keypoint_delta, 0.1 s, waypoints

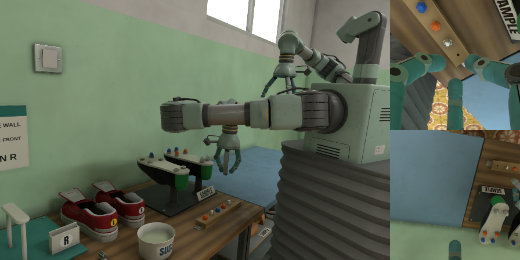R 373 40 1130, 0 100 0, -86 0 -51, 142, tips 0 -82 147, 71 41 147, -71 41 147. L 143 324 990, 0 100 0, -74 0 68, 25, tips 0 21 147, 17 -10 146, -18 -10 147. Base. Camera 483, 1 17 99, 100 -6 0

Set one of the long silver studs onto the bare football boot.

R500500500499500500499500500 L519585490486500477518500523t500500500i500500500m500501500 B500500500
